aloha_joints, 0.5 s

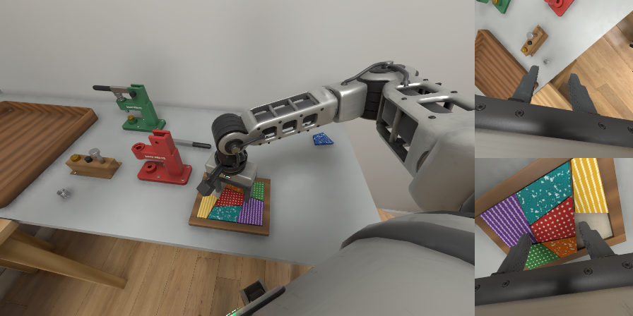R joints 77 42 -98 119 -107 81 -54, 348 -135 43, 0 0 -100, 74 68 0, 74. L joints 101 50 -68 117 -90 104 -28, 424 190 332, 37 -3 -93, -93 7 -37, 46. Torso joints 407. Base. Head -26 49. Camera 110 -34 478, 59 -29 -75, -44 -90 0
[1.756, 0.877, -1.187, 2.041, -1.568, 1.810, -0.495, 0.42, 1.338, 0.741, -1.707, 2.085, -1.868, 1.408, -0.935, 0.68, 0.407, 0.000, 0.000, 0.000, -0.451, 0.849]

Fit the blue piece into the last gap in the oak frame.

[1.756, 0.878, -1.187, 2.042, -1.568, 1.811, -0.495, 0.42, 1.370, 1.042, -1.666, 2.183, -1.908, 1.374, -0.965, 0.68, 0.407, 0.000, 0.000, 0.000, -0.451, 0.849]
